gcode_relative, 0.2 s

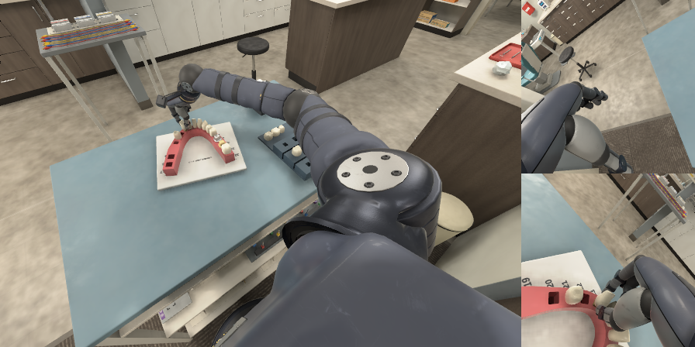R 689 -364 77, 0 0 -100, 100 2 0, 6, tips 15 32 124, 17 60 126, 6 45 63, -10 43 56, -22 42 51. L 460 240 310, 0 0 -100, -100 0 0, 96, tips 15 12 123, 21 -106 124, 4 -106 125, -13 -107 122, -28 -104 102. Base. Head -52 52. Camera 97 -59 563, 38 -48 -79, -78 -62 0

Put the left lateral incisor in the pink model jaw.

T1 G91 G1 X0.2 Y0.0 Z-4.3 A0.0 B0.0 C0.0 S0.0
